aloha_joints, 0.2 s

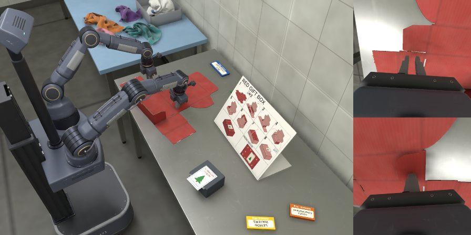R joints -10 65 -1 50 -11 69 8, 638 -87 800, -2 15 -99, 9 -98 -15, 0. L joints -11 51 -8 69 -15 63 19, 591 160 826, 0 0 -100, 9 -100 0, 16. Torso joints 423. Base. Camera -4 -1283 2127, 32 61 -72, 87 -50 -3
[-0.197, 0.895, -0.138, 1.202, -0.271, 1.099, 0.329, 0.15, -0.166, 1.130, -0.024, 0.865, -0.184, 1.209, 0.136, 0.00, 0.423, 0.000, 0.000, 0.000]

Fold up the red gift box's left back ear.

[-0.130, 0.914, -0.137, 1.142, -0.269, 1.118, 0.255, 0.00, -0.162, 1.147, -0.027, 0.861, -0.187, 1.197, 0.136, 0.00, 0.422, 0.000, 0.000, 0.000]
